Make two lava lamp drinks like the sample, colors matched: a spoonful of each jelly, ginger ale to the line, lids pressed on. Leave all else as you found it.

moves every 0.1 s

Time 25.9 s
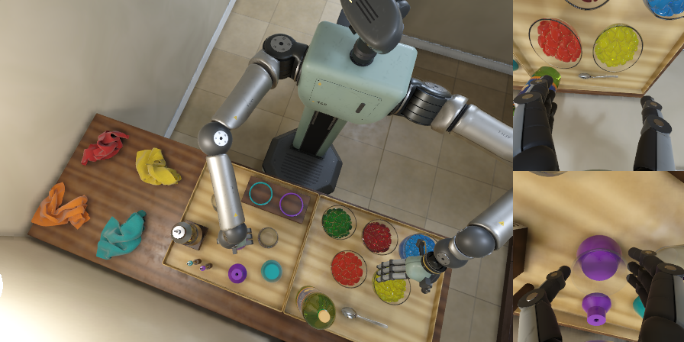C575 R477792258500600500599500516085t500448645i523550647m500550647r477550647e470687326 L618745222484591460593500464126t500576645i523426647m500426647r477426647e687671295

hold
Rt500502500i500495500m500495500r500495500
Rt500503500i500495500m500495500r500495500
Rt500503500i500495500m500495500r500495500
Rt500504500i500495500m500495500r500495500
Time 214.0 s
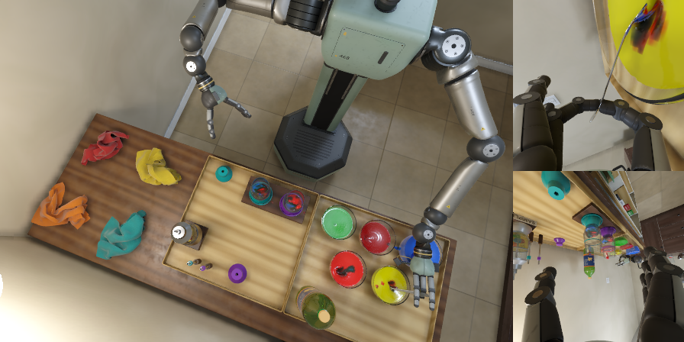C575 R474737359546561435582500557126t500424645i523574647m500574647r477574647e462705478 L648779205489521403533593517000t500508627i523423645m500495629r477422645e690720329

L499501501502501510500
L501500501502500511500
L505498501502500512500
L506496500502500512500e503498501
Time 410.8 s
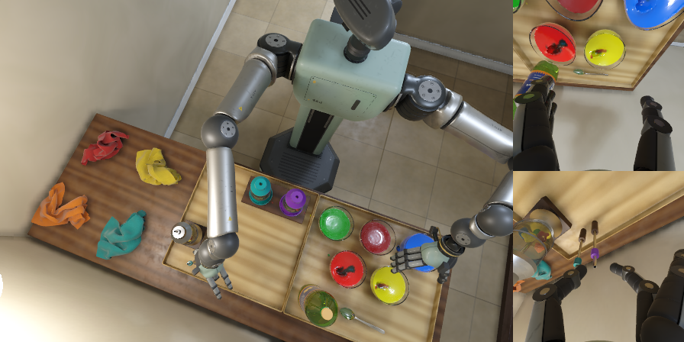C575 R455750233474594478565500424034t500473645i523603629m500525646r477602629e475671323 L627737230483586452594500467126t500575645i523426647m500426646r477426647e694691308

hold
hold
hold
hold
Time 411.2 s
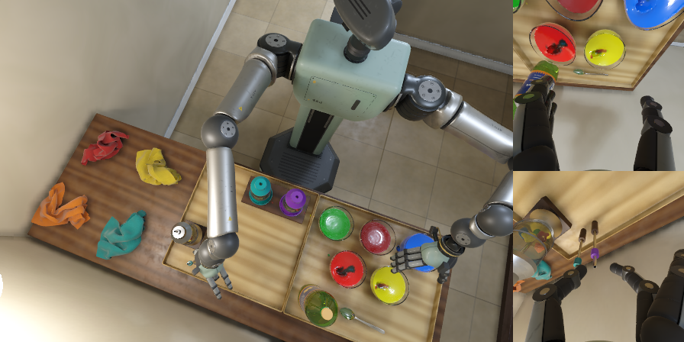C575 R455750233474594478565500424034t500473645i523603629m500525646r477602629e475671323 L627737230483586452594500467126t500575645i523426647m500426646r477426647e694691308

hold
hold
hold
hold
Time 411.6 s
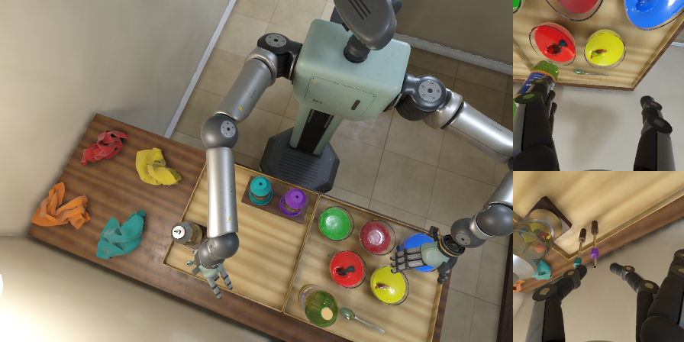C575 R455750233474594478565500424034t500473645i523603629m500525646r477602629e475671323 L627737230483586452594500467126t500575645i523426647m500426646r477426647e694691308

hold
hold
hold
hold
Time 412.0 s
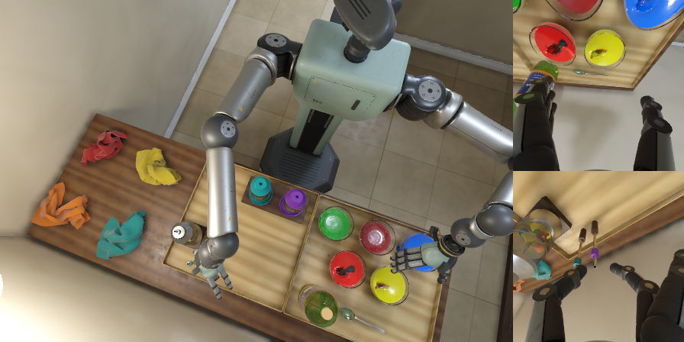C575 R455750233474594478565500424034t500473645i523603629m500525646r477602629e475671323 L627737230483586452594500467126t500575645i523426647m500426646r477426647e694691308

hold
hold
hold
hold
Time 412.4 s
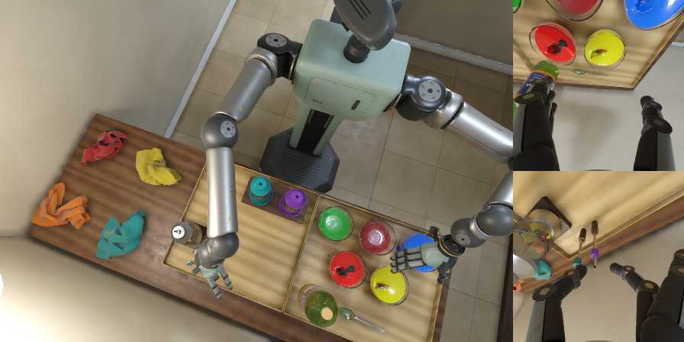C575 R455750233474594478565500424034t500473645i523603629m500525646r477602629e475671323 L627737230483586452594500467126t500575645i523426647m500426646r477426647e694691308

hold
hold
hold
hold
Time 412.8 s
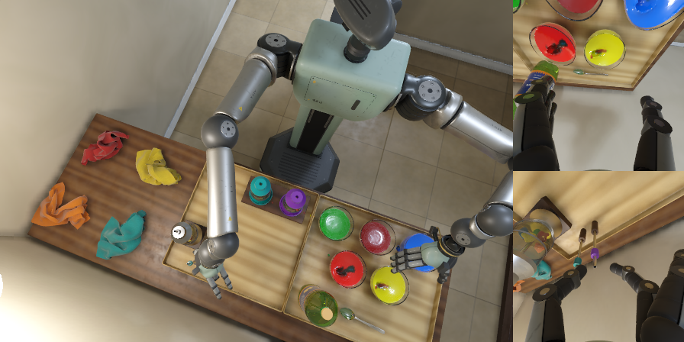C575 R455750233474594478565500424034t500473645i523603629m500525646r477602629e475671323 L627737230483586452594500467126t500575645i523426647m500426646r477426647e694691308

hold
hold
hold
hold
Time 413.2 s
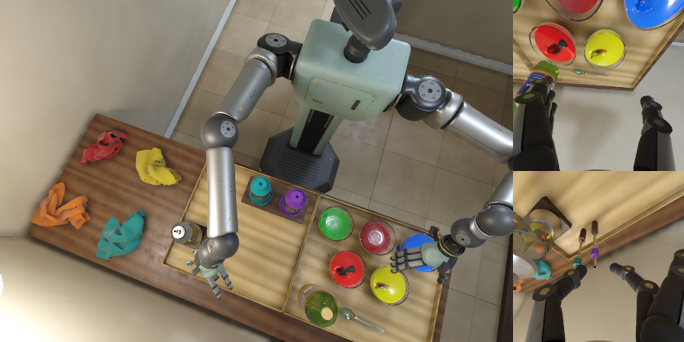C575 R455750233474594478565500424034t500473645i523603629m500525646r477602629e475671323 L627737230483586452594500467126t500575645i523426647m500426646r477426647e694691308

hold
hold
hold
R498503502
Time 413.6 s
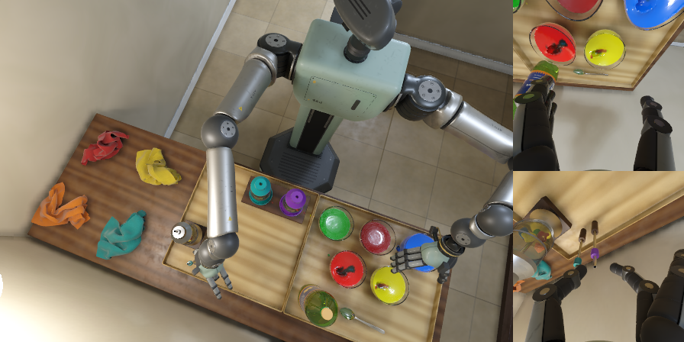C575 R455750233474594478565500424034t500473645i523603629m500525646r477602629e475671323 L627737230483586452594500467126t500575645i523426647m500426646r477426647e694691308

R496507502
R493514501
R491519501
R492519500499500500500
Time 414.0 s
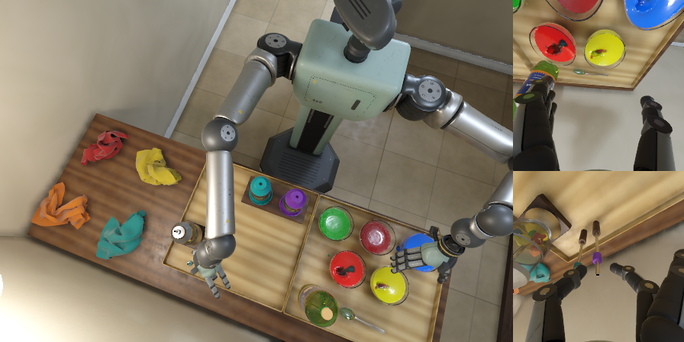C575 R452757233474594478565500424034t500473645i523603629m500525646r477602629e475675322 L627737230483586452594500467126t500575645i523426647m500426646r477426647e694691308

R493517500
R495515499
R496514499
R497510499
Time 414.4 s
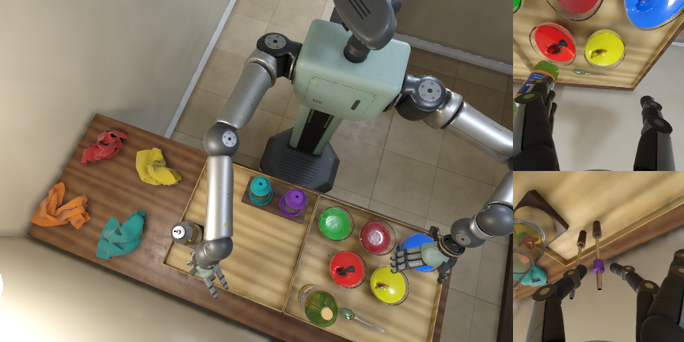C575 R450763231474594478565500424034t500473645i523603629m500525646r477602629e475680321 L627737230484586452594500467126t500575645i523426647m500426646r477426647e694691308

R498507501
hold
hold
hold
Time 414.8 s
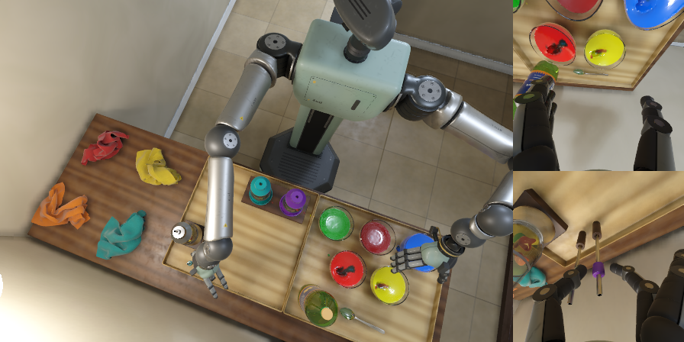C575 R450765231474594477565500424034t500473645i523603629m500525646r477602629e476681321 L627737230484586452594500467126t500575645i523426647m500426646r477426647e694691308

R499499502t500502500m500499500
Rt500505500m500495500
hold
Rt500505500m500495500
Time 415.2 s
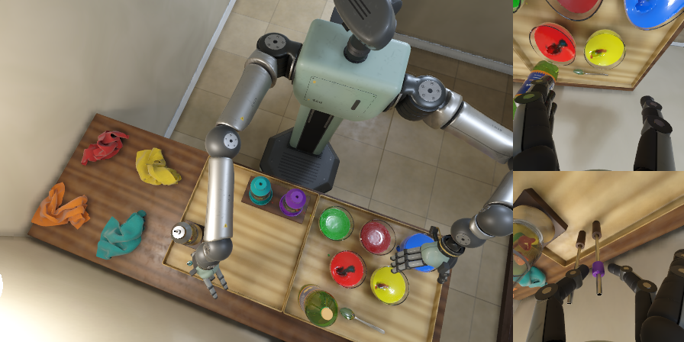C575 R450765231474594477565500424026t500477645i523603629m500521646r477602629e476682320 L627737230483586452594500467126t500575645i523426647m500426646r477426647e694691308

Rt500505500m500495500
Rt500505500m500495500
Rt500505500m500495500
Rt500505500m500495500
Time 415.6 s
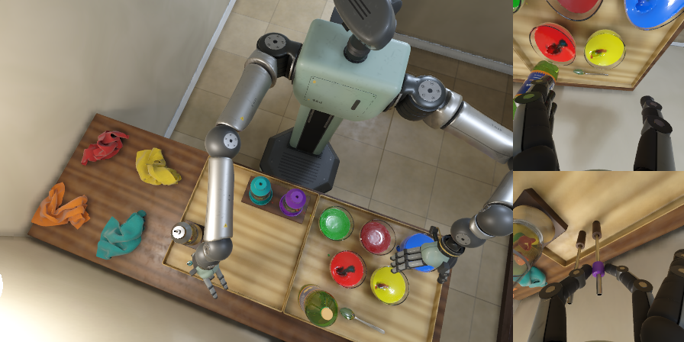C575 R450765231474594477565500424016t500482645i523603629m500516647r477602629e476682320 L627737230483586452594500467126t500575645i523426647m500426646r477426647e694691308

Rt500505500m500495500
Rt500501500m500498500
Rt500506498i500497503m500490496r500498502
Rt500511495i500494505m500481491r500494505
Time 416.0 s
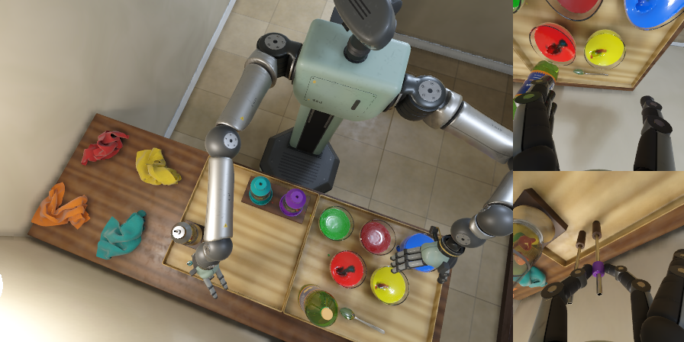C575 R450765231474594477565500424013t500484645i523602630m500514647r477602630e476682320 L627737230483586452594500467126t500575645i523426647m500426646r477426647e694691308

Rt500515493i500494505m500476488
Ri500494505m500478489r500494505
Rt500515493i500494505m500477489r500494505
Ri500494505r500493505
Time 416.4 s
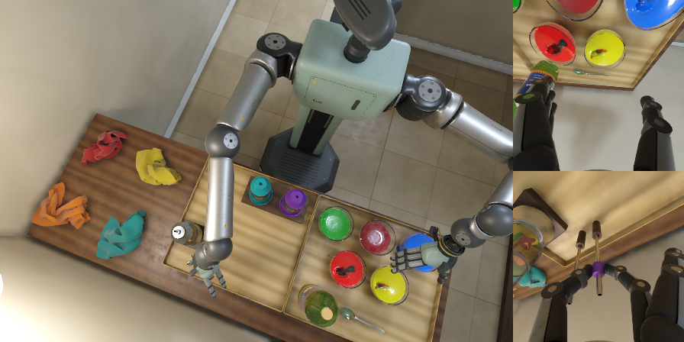C575 R450765231474594477565500424011t500485644i523595636m500513646r477595636e476682320 L627737230483586452594500467126t500575645i523426647m500426646r477426647e694691308

Rt500515494i500493505r500493505
hold
Rr500495503
Ri500498501
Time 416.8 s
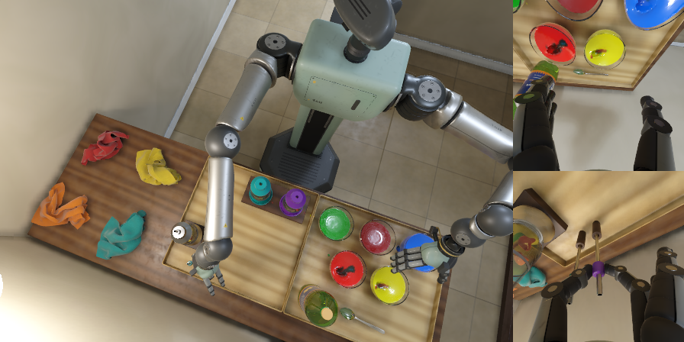C575 R450765231474594477565500424011t500485644i523589640m500513646r477588641e476682320 L627737230483586452594500467126t500575645i523426647m500426646r477426647e694691308

R499499504i500497501
Ri500497502r500496502
Ri500496502
Ri500495502r500496502
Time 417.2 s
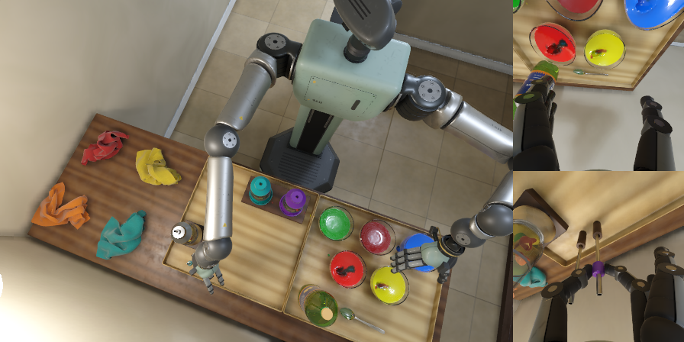C575 R449765231474594477565500424011t500485644i523585642m500513646r477584643e475681321 L627737230484586452594500467126t500575645i523426647m500426646r477426647e694691308

Ri500498501r500497502
Ri500497501r500497501
R500497502i500496502
R500494502
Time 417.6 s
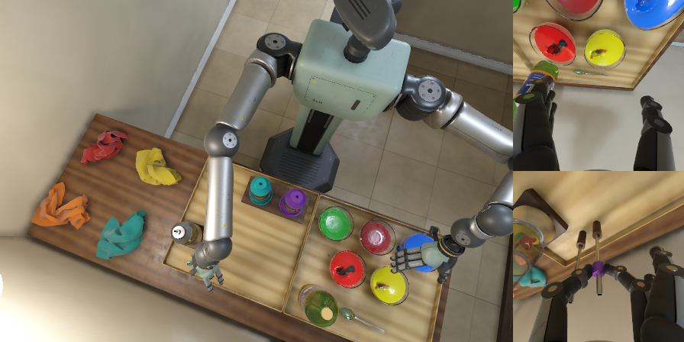C575 R450764231474594477565500424010t500485644i523580644m500513646r477580644e475681321 L627737230484586452594500467126t500575645i523426647m500426646r477426647e694691308

R500487503i500497501r500498501
R499478503
R499470503
R500464503
